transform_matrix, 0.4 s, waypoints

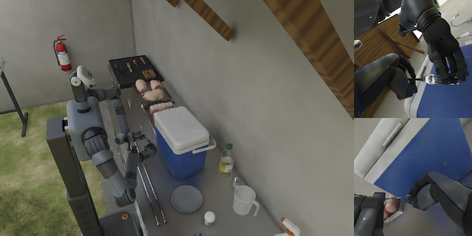R 418 86 151, 35 92 -18, 92 -38 -13, 0, tips 17 39 122, 24 52 123, 6 52 124, -13 46 120. L 392 111 228, 96 -20 18, 27 73 -63, 0, tips 17 -36 108, 24 -52 109, 6 -44 71, -13 -41 63. Camera 101 -1167 1363, 30 74 -60, 93 -37 1
right matrix: 0.182 0.918 0.353 0.418 0.119 -0.377 0.919 0.086 0.976 -0.126 -0.178 0.151; gripper: 0.000; thumb: 0.017 0.039 0.122; index: 0.024 0.052 0.123; middle: 0.006 0.052 0.124; ring: -0.013 0.046 0.120
left matrix: 0.007 0.274 0.962 0.392 -0.652 0.731 -0.204 0.111 -0.758 -0.625 0.183 0.228; gripper: 0.000; thumb: 0.017 -0.036 0.108; index: 0.024 -0.052 0.109; middle: 0.006 -0.044 0.071; ring: -0.013 -0.041 0.063

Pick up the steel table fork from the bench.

right matrix: 0.184 0.918 0.351 0.418 0.116 -0.375 0.920 0.085 0.976 -0.128 -0.175 0.151; thumb: 0.023 0.075 0.102; index: 0.022 0.033 0.113; middle: 0.006 0.039 0.117; ring: -0.013 0.042 0.118
left matrix: 0.006 0.274 0.962 0.391 -0.651 0.731 -0.204 0.111 -0.759 -0.625 0.183 0.228; gripper: 0.007; thumb: 0.017 -0.027 0.108; index: 0.025 -0.064 0.109; middle: 0.006 -0.044 0.073; ring: -0.013 -0.041 0.064
